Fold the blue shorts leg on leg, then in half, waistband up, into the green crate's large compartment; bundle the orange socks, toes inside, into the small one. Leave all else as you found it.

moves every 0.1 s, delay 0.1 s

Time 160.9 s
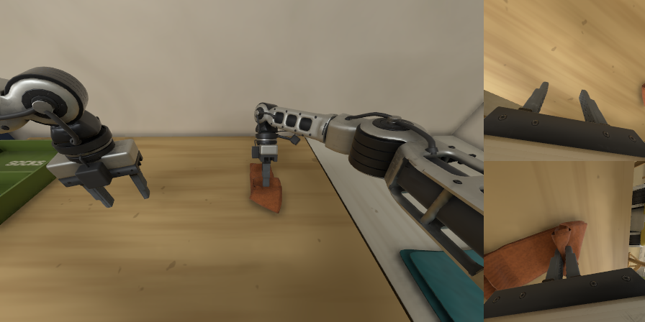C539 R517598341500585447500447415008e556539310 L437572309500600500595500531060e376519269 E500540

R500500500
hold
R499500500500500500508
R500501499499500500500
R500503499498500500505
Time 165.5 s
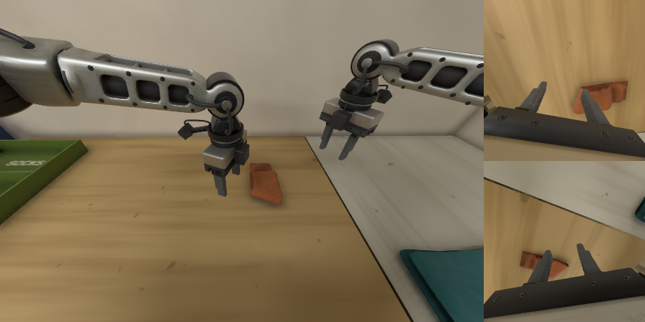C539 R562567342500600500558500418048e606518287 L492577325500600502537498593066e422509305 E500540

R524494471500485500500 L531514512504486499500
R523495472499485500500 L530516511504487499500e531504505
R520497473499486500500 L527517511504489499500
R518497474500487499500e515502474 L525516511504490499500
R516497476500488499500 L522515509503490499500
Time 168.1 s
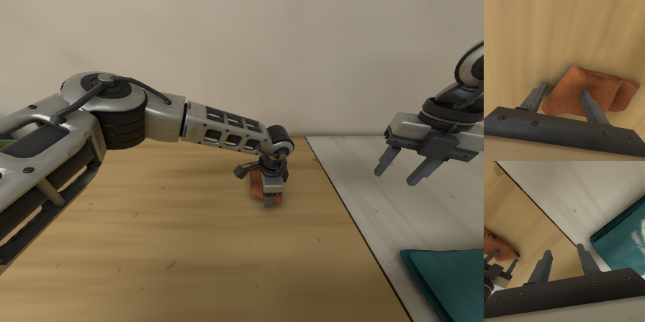C539 R581563316500600500587500452048e624523260 L517603336500599513498487599066e453523310 E500540

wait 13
L500502500
L500503500501500500495
L500503501
L500502502501500500495
L500502502
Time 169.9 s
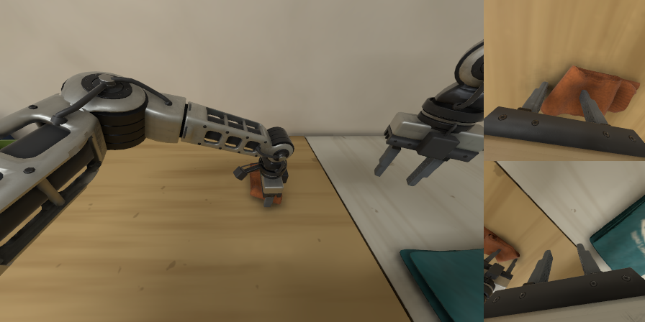C539 R581563316500600500587500452048e624523260 L517604336500599514498486599061e453523310 E500540

L500502502501501500494
L500502503
L500502503501500500494
L500502503
L500502502502500501496
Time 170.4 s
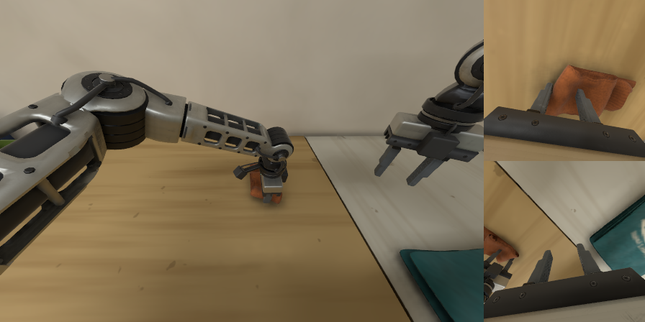C539 R581563316500600500587500452048e624523260 L517604338500599517499483599045e453523310 E500540

L500502503
L500502503502500500494
L500502503502500500500
L500502503503500500495
L500502503503500500500
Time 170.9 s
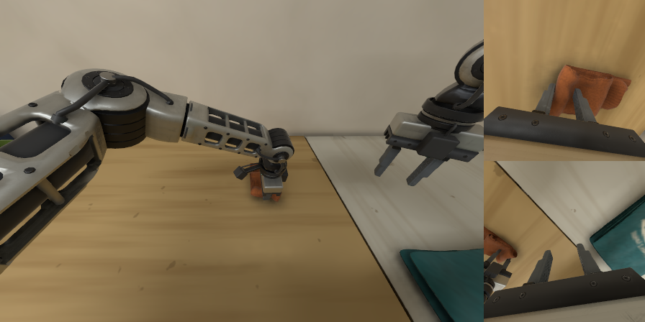C539 R581563316500600500587500452048e624523260 L517604339500598521498479598035e453522310 E500540

L500502503503500500494
L500502503504500500500
L500503502504500500495
L500502503504500500500
L499502503504500500493
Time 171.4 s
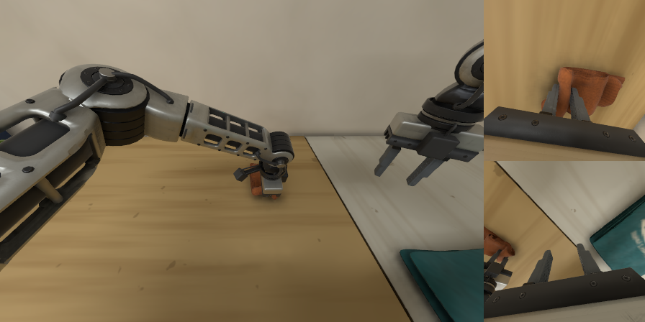C539 R581563316500600500587500452048e624523260 L517604341500596527498473596022e454521310 E500540

L499502503
L500502503501500500492
L500502503500500500492
L500502502500500500495
L500501501500500500495
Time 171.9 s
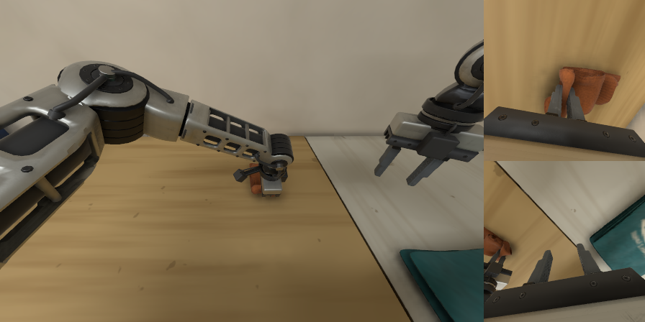C539 R581563316500600500587500452048e624523260 L517604342500595532498468595010e454520309 E500540

L500501501
L500501501
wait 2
L500496501498500500500
L500490502497500500500
L500485503496500500500
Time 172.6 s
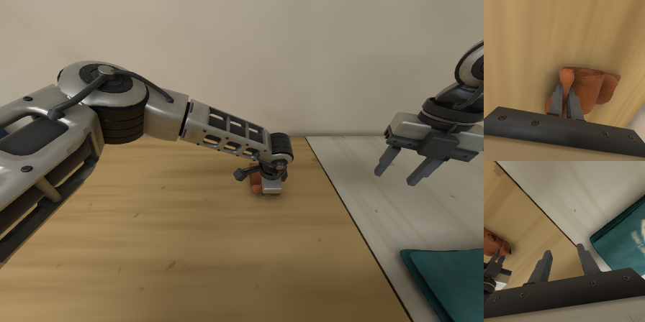C539 R581563316500600500587500452048e624523260 L517603342500595532498468595009e454520309 E500540

L500482504495500500500
L500480505494500500500
L500478506494500500500
L499477509494500500500
L499476512494500500500
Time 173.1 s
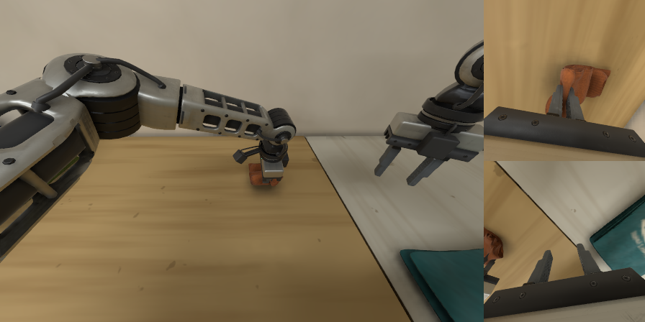C539 R581563316500600500587500452048e624523260 L517593345500598522498478598008e453518309 E500540

L498476515494500500500
L499476515494500500500
L499476512494500500500
L499477508494500500500
L498477504495500500500
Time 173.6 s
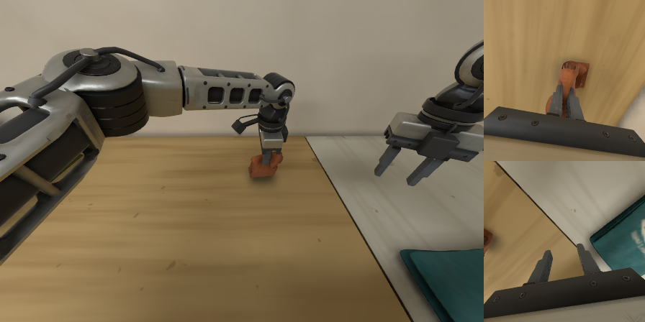C539 R581563316500600500587500452048e624523260 L516580352500599511499489599008e455517308 E500540

L496477502496500500500
L495478501496500500500
L495480500496500500500
L495484499497500500500
L495487499498500500500
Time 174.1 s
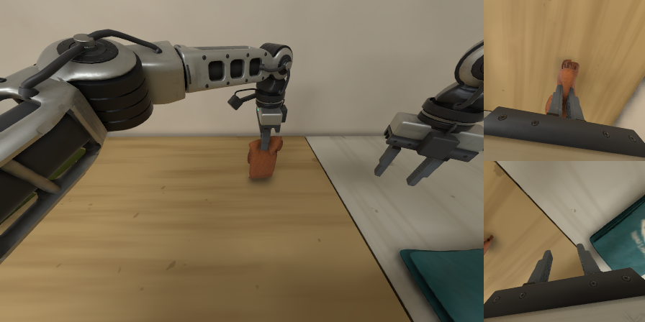C539 R581563316500600500587500452048e624523260 L515568353500600502499498600008e458514307 E500540

L497492500
L499497500499500500500
hold
hold
hold
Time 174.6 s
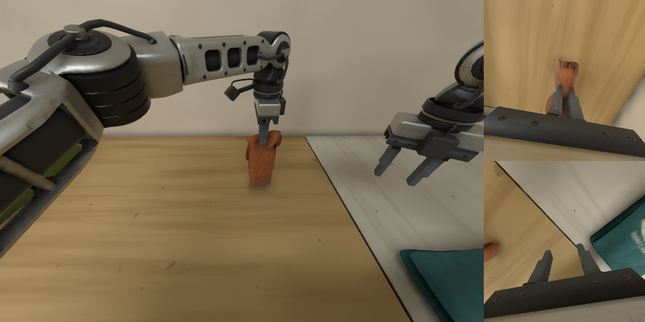C539 R581563316500600500587500452048e624523260 L513564353500600500499500600008e457512307 E500540

hold
hold
hold
hold
hold
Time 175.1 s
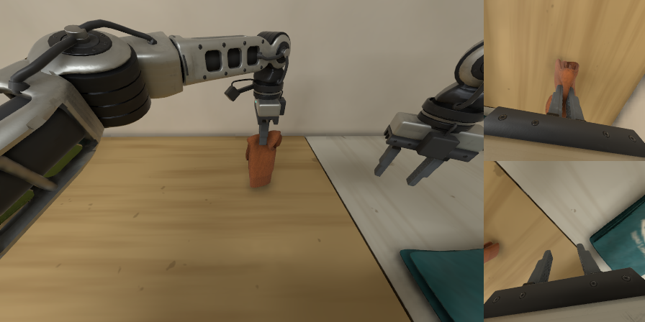C539 R581563316500600500587500452048e624523260 L513565353500600500499500600008e457512307 E500540

hold
hold
hold
hold
hold
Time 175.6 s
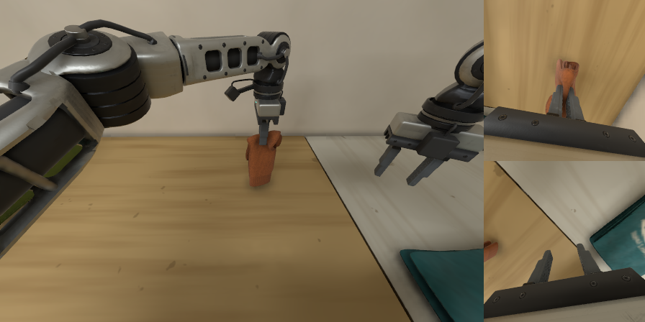C539 R581563316500600500587500452048e624523260 L513565353500600500499500600008e457512307 E500540

hold
hold
hold
hold
hold
